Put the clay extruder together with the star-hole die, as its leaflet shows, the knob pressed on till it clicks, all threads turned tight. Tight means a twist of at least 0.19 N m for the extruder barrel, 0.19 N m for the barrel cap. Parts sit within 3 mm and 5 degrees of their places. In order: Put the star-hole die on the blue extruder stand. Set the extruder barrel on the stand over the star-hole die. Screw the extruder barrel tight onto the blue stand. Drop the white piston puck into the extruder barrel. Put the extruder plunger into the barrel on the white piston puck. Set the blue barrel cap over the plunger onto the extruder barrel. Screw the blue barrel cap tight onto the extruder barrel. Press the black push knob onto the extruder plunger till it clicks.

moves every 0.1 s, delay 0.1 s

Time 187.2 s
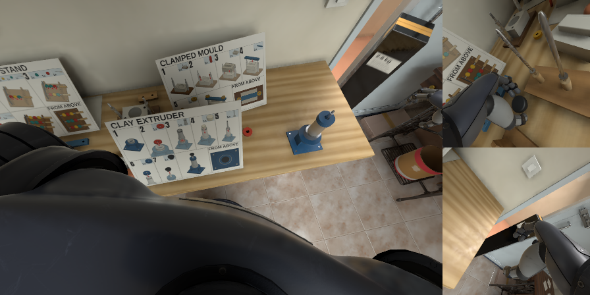C568 R658629329522594524478481596065t515507624i524587625m506587626r490540566l479539560e638554225 L346683307499600500453500412045t515483625i523423626m506423625r490460566l478461559e387600245 E518568

hold
Lt500494500i500505500
Lt500495499i500505500m500505500
Lt500495499i500505500
Lt499500500i500506500m500505500
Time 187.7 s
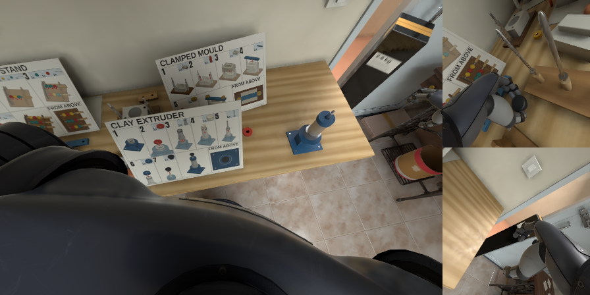C568 R658629329522594524478481596065t515507624i524587625m506587626r490540566l479539560e638554225 L346683307499600500453500412033t515477625i523429626m506429625r490460566l478461559e387600245 E518568

Lt500491498i500504499m500503499r500500499
Lt502479494i499509497m500508497r500500497l501500498
Lt503467489i498513496m500512495
Lt503469489i498514496m499513495r500500497l501499497
L500495500500501501500t503469489i498516495m499515494r500500497
